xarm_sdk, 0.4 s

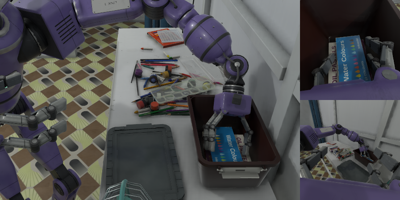R 493 -69 365, -7 100 -7, 98 6 -17, 128. L 701 349 49, 36 -58 -73, -72 -67 17, 101. Camera 960 -269 693, -55 59 -59, 73 68 0
right.set_servo_cartesian([493.3, -68.6, 364.5, -112.8, -79.6, 26.5])
right.set_gripper_position(850)
left.set_servo_cartesian([701.3, 348.7, 49.1, 166.6, -41.2, -38.2])
left.set_gripper_position(670)

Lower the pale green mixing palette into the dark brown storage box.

left.set_servo_cartesian([702.3, 348.1, 100.6, 165.9, -38.9, -37.7])
